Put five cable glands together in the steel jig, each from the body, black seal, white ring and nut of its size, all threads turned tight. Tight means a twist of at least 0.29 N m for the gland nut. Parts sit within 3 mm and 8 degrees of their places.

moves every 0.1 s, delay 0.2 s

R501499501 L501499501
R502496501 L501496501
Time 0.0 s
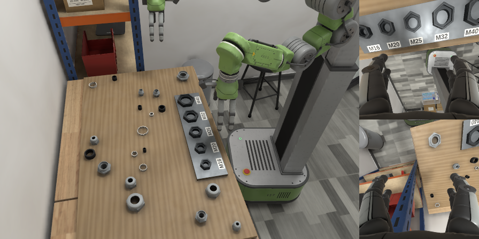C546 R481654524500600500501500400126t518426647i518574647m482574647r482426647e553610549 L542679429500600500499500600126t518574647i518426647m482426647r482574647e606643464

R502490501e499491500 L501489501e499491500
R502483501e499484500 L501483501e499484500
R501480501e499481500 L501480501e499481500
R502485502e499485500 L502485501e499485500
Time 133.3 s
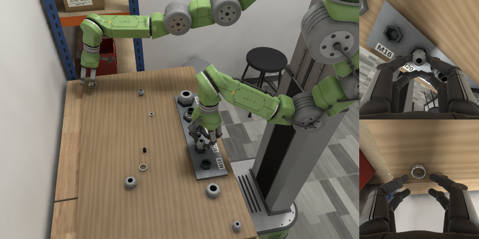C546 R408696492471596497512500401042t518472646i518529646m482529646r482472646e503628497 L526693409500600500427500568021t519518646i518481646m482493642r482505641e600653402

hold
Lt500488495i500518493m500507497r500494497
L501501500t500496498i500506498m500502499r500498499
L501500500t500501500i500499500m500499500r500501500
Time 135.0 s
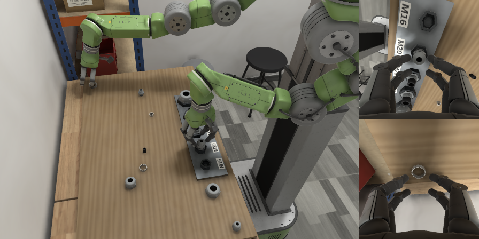C546 R408696492471596497512500401042t518472646i518529646m482529646r482472646e503628497 L521691409500600500415500448034t519525646i518475647m482476646r482524646e596645403

L499500491499438500500e497500501
L500500490500438500500e499501500
L502499490500438501500e501500500
L504499491500438500500e502500500
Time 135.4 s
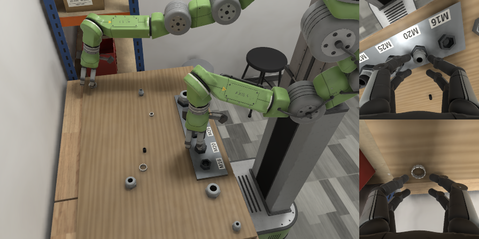C546 R408696492471596497512500401042t518472646i518529646m482529646r482472646e503628497 L519691406501600500487500401034t519525646i518475647m482476646r482524646e595643403

L507500493500438500500e504501500
L508500493500438500500e505500500
L509500495500438500500e506501500
L509499497500438500500e507500500
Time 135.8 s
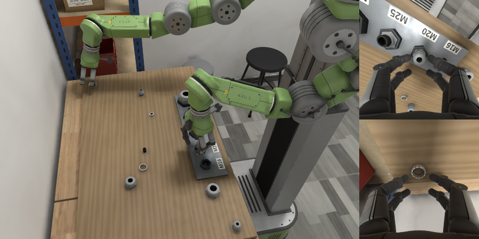C546 R408696492471596497512500401042t518472646i518529646m482529646r482472646e503628497 L520691402500600500569500427034t519525646i518475647m482476646r482524646e596643403

L511500499500438500500e508501500
L510499501500437500500e508500500
L510501503500438500500e507500500
L509501505500440500500e506501499
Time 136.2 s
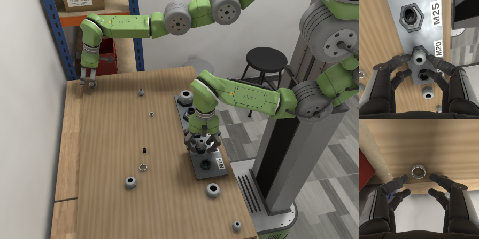C546 R408696492471596497512500401042t518472646i518529646m482529646r482472646e503628497 L524691401500600500600500508034t519525646i518475647m482476646r482524646e600643403

L508503505500446499500e505500499
L505502505500455500500t500498500i500503500m500502500r500498500e502502499
L503501504500468500500t500492500i500508500m500508500r500492500e501501499
L503500503500479500500t500488500i500512500m500512500r500489500e500500500
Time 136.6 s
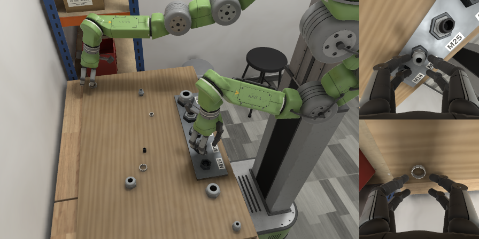C546 R408696492471596497512500401042t518472646i518529646m482529646r482472646e503628497 L527692403500600500560500580034t519525646i518475647m482476646r482524646e603643403

L502500502500490500500t500497500i500502500m500502500r500498500
Lt500495497i500510496m500507497r500493497
L501502499t500490495i500519492m500513494r500487494
Lt500485493i500524489m500519491r500481491
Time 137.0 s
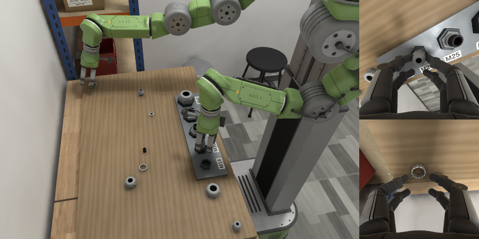C546 R408696492471596497512500401042t518472646i518529646m482529646r482472646e503628497 L528692404500600500530500595024t519519648i518479648m482484647r482516646e604643403

L500501499500505500500i500522491m500514494r500486494
L500502498500513500500t500483494i500523491m500509496r500491496
L499501497500525500500
L498501495500536500500
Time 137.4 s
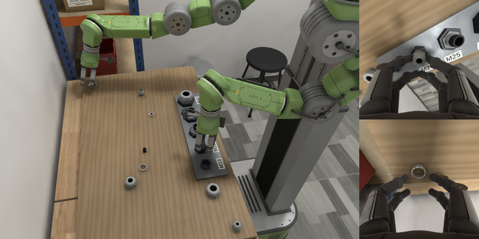C546 R408696492471596497512500401042t518472646i518529646m482529646r482472646e503628497 L528693404500600500532500595021t519519646i518481646m482494641r482506641e604644403

L496502494500548500500
L494502494500558500500
L493502496500562500500
L492502498500563500500
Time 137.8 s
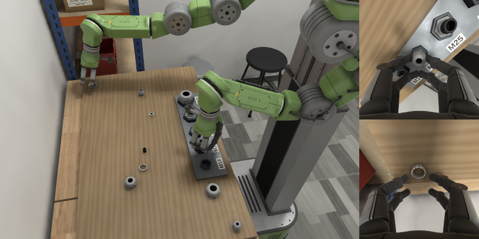C546 R408696492471596497512500401042t518472646i518529646m482529646r482472646e503628497 L526693402500600500572500569021t519518646i518481646m482494641r482506641e602646403

L491502500500562500500
L491502502499562500500
L492502504499563500500e488506500
L493502506500563500500e490502500
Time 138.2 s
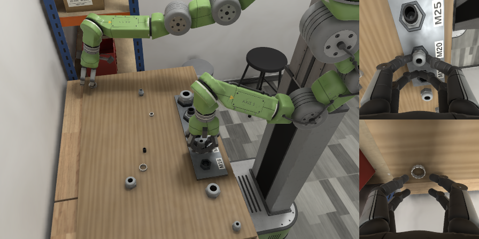C546 R408696492471596497512500401042t518472646i518529646m482529646r482472646e503628497 L523693401500600501599500489021t519518646i518481646m482494641r482506641e598650403

L495502508500563500500e493501500
L497502509500563500500e495502500
L499502510500563500500e497501500
L501502510500563500500e499502500
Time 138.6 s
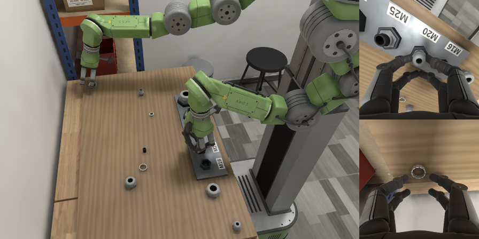C546 R408696492471596497512500401042t518472646i518529646m482529646r482472646e503628497 L519693403500600500553500415021t519518646i518481646m482494641r482506641e594651403

L504502510500563501500e501502500
L506502509500563501500e503502500
L507502508500562500500e504502499
L509502506500562500500e505502499
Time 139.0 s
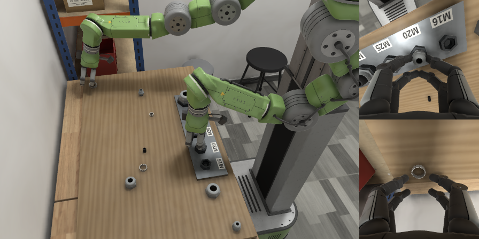C546 R408696492471596497512500401042t518472646i518529646m482529646r482472646e503628497 L519693407500600500468500405021t519518646i518481646m482494641r482506641e593651403

L510502504501563500500e507501499
L511503502501563500500e508501499
Re499498500 L511502500500563500500e508503499
L511502498500562500500e508502499
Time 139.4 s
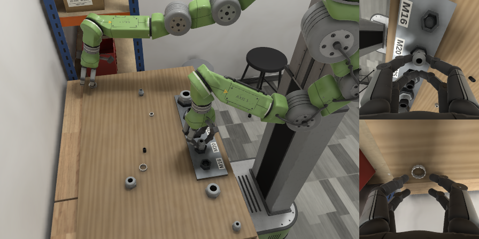C546 R408696492471596497512500401042t518472646i518529646m482529646r482472646e503628497 L522693410500600500406500465021t519518646i518481646m482494641r482506641e596652403

L510503497500555500500
L508503496500545500500
L505502496500532499500
L504502497501521499500
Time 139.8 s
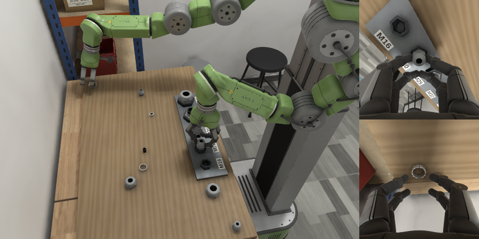C546 R408696492471596497512500401042t518472646i518529646m482529646r482472646e503628497 L525693409499600500412500547021t519518646i518481646m482494641r482506641e599652402

L503502498501511499500
hold
hold
L502502500500500500500t500488495i500518493m500507497r500493497
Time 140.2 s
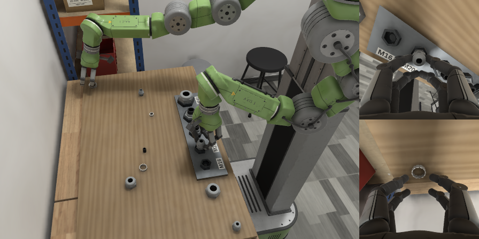C546 R408696492471596497512500401042t518472646i518529646m482529646r482472646e503628497 L527693408500600500432500574021t519518646i518481646m482494641r482506641e600654402

Lt500496498i500506498m500502499r500498499
L501500499t500501500i500499500m500499500r500501500
Lt500501500i500499500m500499500r500501500
L501499500500496500500t500501500i500498500m500498500r500502500
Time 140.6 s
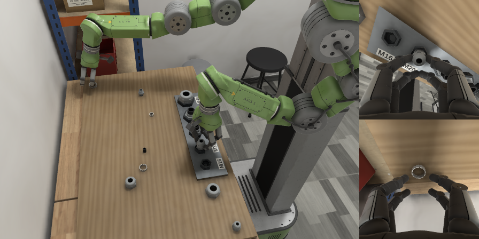C546 R408696492471596497512500401042t518472646i518529646m482529646r482472646e503628497 L527693408500600500433500574022t519519646i518481646m482494642r482506642e600654402

L500498501500490500500t500502500i500498500m500498500r500502500
L499497502500479500500t500505500i500495500m500492501r500508501
L497497503500467500500m500488503r500512503
L495497503500455500500t500502500i500498500m500487504r500512504
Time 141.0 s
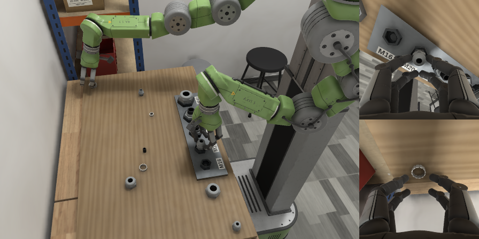C546 R408696492471596497512500401042t518472646i518529646m482529646r482472646e503628497 L526693408500600500428500569027t519521646i518478646m482492642r482508642e600653402

L493498502500446500500m500490503r500510503
L492499501500443500500m500494502r500506502
L492499500500442500500
L493499498500442500500r500502501
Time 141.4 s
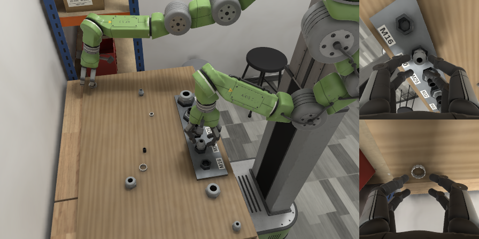C546 R408696492471596497512500401042t518472646i518529646m482529646r482472646e503628497 L524692410500600500401500517034t519525646i518475646m482479646r482521645e598649402

L494499496500442500500m500499500e494492501
L495499494500442501500e495495501
Re499498500 L495499493500442501500e496494501
L497500491500442500500e496497501
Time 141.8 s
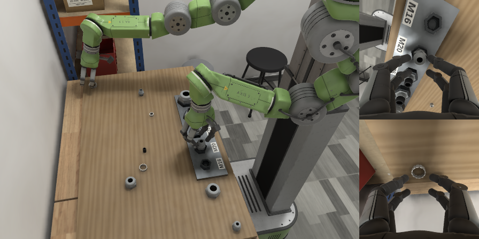C546 R408696492471596497512500401042t518472646i518529646m482529646r482472646e503628497 L521692409501600500421501438034t519525646i518475646m482476646r482524647e596645403

L499500491500443500500e497500501
L501499491500442500500e499500500
L503499491500442500500e500500500
L504500492500442500500e502500500
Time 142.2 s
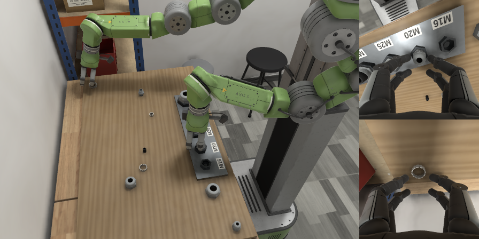C546 R408696492471596497512500401042t518472646i518529646m482529646r482472646e503628497 L519692406500600500493500400034t519525646i518475646m482476646r482524647e595643403

L506500493500442500500e503500500
L508499494500442500500e505500500
L509500495500442500500e506502500
L509500497500442500500e506501500
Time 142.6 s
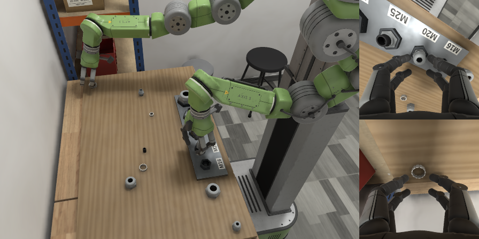C546 R408696492471596497512500401042t518472646i518529646m482529646r482472646e503628497 L520692402500600500569500428034t519525646i518475646m482476646r482524647e596643403

L510500499500442499500e507500500
L510499501500442500500e507499500
L510500502500442500500e507500500
L509501504500442500500e506500500
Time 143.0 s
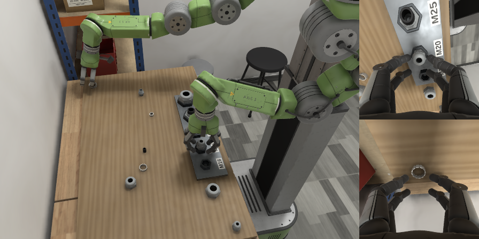C546 R408696492471596497512500401042t518472646i518529646m482529646r482472646e503628497 L523692401500600500600500502034t519525646i518475646m482476646r482524647e600643403

L508502505500444500500e504501499
L506502505500450500500e503500499
L504502505500458500500t500498500i500502500m500502500r500497500e501502499
L503501504500470500500t500492500i500508500m500508500r500491500e500501499
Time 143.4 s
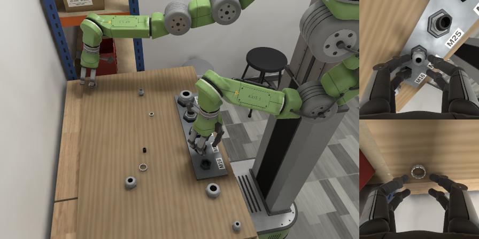C546 R408696492471596497512500401042t518472646i518529646m482529646r482472646e503628497 L527692402500600500566500575034t519525646i518475646m482476646r482524647e603643403

L502500503500481500500t500489500i500511500m500511500r500488500e499500500
L501499501500491500500t500492500i500508500m500508500r500496500
L501501500500497500500t500497498i500506497m500504498r500495497
Lt500491495i500515493m500510495r500489494
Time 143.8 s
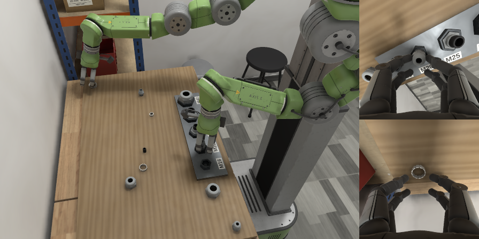C546 R408696492471596497512500401042t518472646i518529646m482529646r482472646e503628497 L528693404500600500526500597024t519519647i518479647m482482646r482518647e604644403

L501502500500501500500t500485492i500523489m500517491r500481490
L501502499500505500500t500485494i500521491r500485493
L500501498500512500500t500484494i500523491m500510495r500489496
L500501497500523500500m500509496
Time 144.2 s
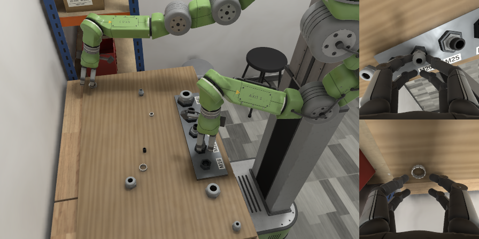C546 R408696492471596497512500401042t518472646i518529646m482529646r482472646e503628497 L528693404500600500523500597022t519519646i518481646m482493642r482506642e604644403

L499501495500534500500
L497501494500545500500
Re499498500 L495502494500553500500e490514501
L493502495500557500500
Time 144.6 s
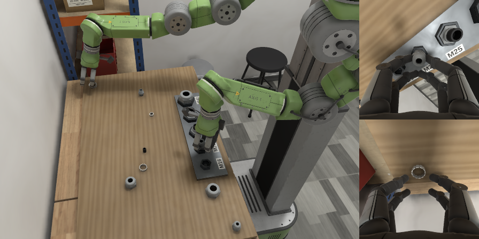C546 R408696492471596497512500401042t518472646i518529646m482529646r482472646e503628497 L527693403500600500551500586021t519518646i518481646m482493642r482505642e603645403

L493501497500559500500
L492502499500559500500
L492502500500559500500
L492501502499559500500e489504500
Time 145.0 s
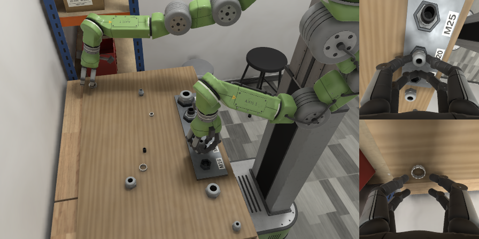C546 R408696492471596497512500401042t518472646i518529646m482529646r482472646e503628497 L525693401500600500597500525021t519518646i518481646m482493642r482504642e599650403

L493502504499559500500e490500500
L494502506500559500500e492500500
L496502507500558500500e493501500
L497502508500559500500e495502500
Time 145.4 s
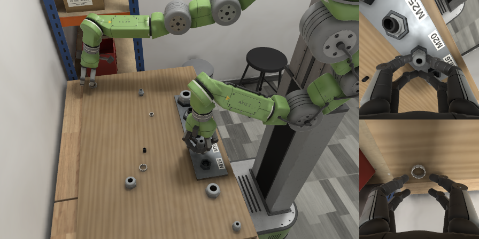C546 R408696492471596497512500401042t518472646i518529646m482529646r482472646e503627497 L521693401500600500583500445021t519518646i518481646m482493642r482504642e595652403

L499502509500559500500e496502500
L501502509500559500500e498502500
L503502509500559500500e500502500
L505502509500559500500e502502500
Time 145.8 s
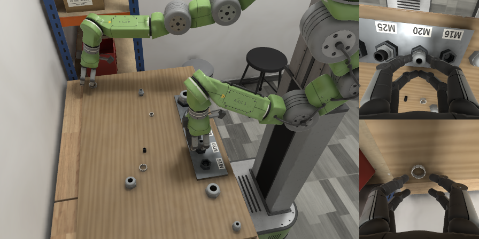C546 R408696492471596497512500401042t518472646i518529646m482529646r482472646e503628497 L519693405500600500516500401021t519518646i518481646m482493642r482504642e593652403

Re499498500 L507502508500558500500e504503500
L508502506501558500500e506502499
L509502505501559500500e507502499
L510502503500559500500e508501499
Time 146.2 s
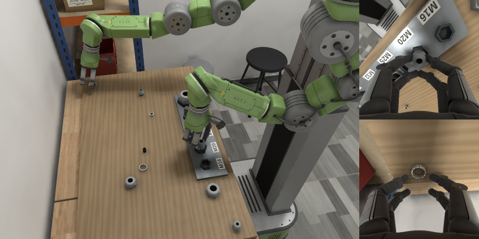C546 R408696492471596497512500401042t518472646i518529646m482529646r482472646e503628497 L520693408500600499438500421021t519518646i518481646m482493642r482504642e594652403

L511502501500559500500e509501499
L511502499501558500500e509500499
Re499498500 L510502498501557500500e508503499
L509502497500551500500
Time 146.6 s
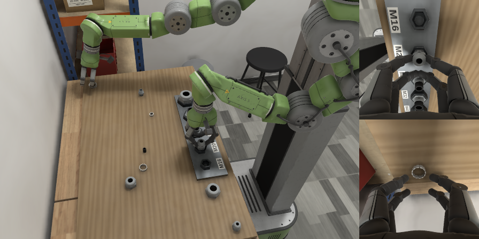C546 R408696492471596497512500401042t518472646i518529646m482529646r482472646e503627497 L523693410500600499400500493021t519518646i518481646m482493642r482504642e597652403

L507502496500543500500
L505502496500531500500
L504502497500520499500
L502502499500510499500
